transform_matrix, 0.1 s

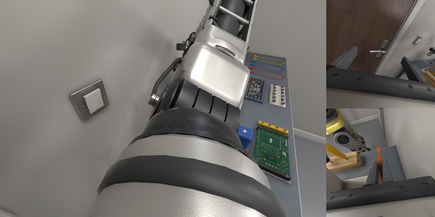R 107 -572 205, 28 69 -67, 93 -36 2, 11. L 291 266 269, 61 -79 -7, -77 -61 18, 110. Base. Head -78 40. Camera 57 -84 511, 16 -75 -64, -98 -21 0
right matrix: 0.226 0.933 0.278 0.107 0.627 -0.358 0.692 -0.572 0.745 0.018 -0.667 0.205; gripper: 0.011
left matrix: 0.187 -0.767 0.614 0.291 0.059 -0.615 -0.787 0.266 0.981 0.183 -0.070 0.269; gripper: 0.110
base: 0.000 0.000 0.000
head: -1.362 0.698

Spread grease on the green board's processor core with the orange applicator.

right matrix: 0.120 0.972 0.202 0.113 0.751 -0.222 0.622 -0.570 0.649 0.078 -0.757 0.255; gripper: 0.000
left matrix: 0.187 -0.767 0.613 0.291 0.059 -0.615 -0.787 0.266 0.981 0.183 -0.070 0.268
